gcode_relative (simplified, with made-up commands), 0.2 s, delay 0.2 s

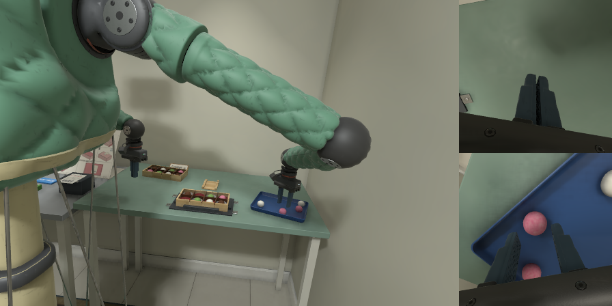R 569 -676 62, 0 0 -100, 62 79 0, 38. L 479 5 122, 0 0 -100, 26 97 0, 2. Base. Camera -492 -586 541, 95 16 -26, 19 -98 9

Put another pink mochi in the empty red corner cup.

T1 G91 G1 X-0.4 Y0.2 Z-16.1
T2 G91 G1 X0.0 Y0.0 Z0.0 A0.0 B0.0 C0.0 S6.0
